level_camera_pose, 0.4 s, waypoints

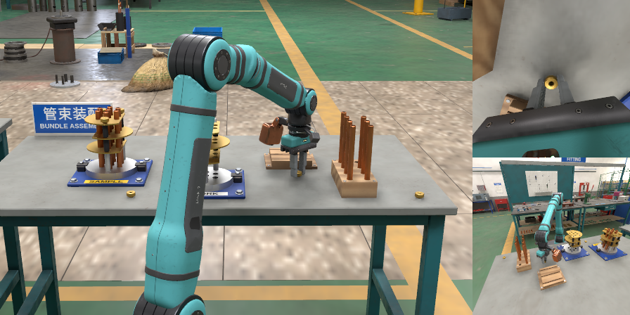R 191 660 1818, 0 100 0, -76 0 -65, 24. Base. Camera 680, 0 32 95, 100 0 0
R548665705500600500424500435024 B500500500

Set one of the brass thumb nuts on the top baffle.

R522634703499600500441500419000
